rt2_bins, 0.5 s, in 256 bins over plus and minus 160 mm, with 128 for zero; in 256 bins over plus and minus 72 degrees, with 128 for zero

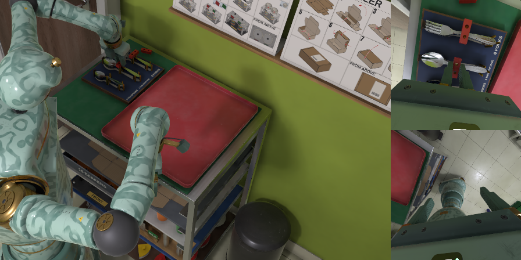R 386 -142 1151, 0 0 -100, 0 -100 0, 110. L 351 562 943, 18 20 -96, 74 -67 0, 15. Base. Camera 300 -908 2225, 17 64 -75, 98 -17 7

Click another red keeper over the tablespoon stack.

0 128 128 128 128 128 128 0 129 129 113 128 128 128 238 128 128 128
